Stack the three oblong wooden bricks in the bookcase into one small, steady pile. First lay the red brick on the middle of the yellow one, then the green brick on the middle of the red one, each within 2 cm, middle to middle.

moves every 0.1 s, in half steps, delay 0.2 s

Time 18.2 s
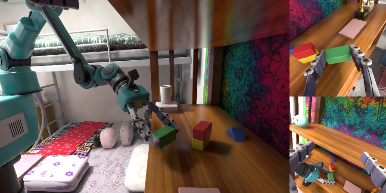C516 R471469321594507534535496406116e340402332 L509543328556551435424500434059e411442395

L551470520498488499500
L533484515
hold
L505494505501498498500
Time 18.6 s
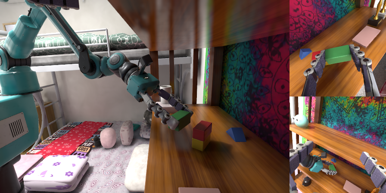C516 R471469321594507534535496406116e340402332 L519537331562550440431500428059e409439397

hold
L498496501
hold
L499498502
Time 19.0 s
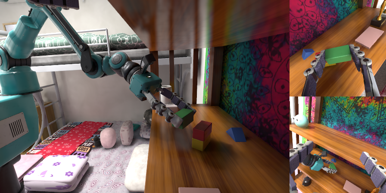C516 R471469321594507534535496406116e340402332 L521536332563550441432500427059e409439397

L509496505
L522496510
L538496514
L547498519
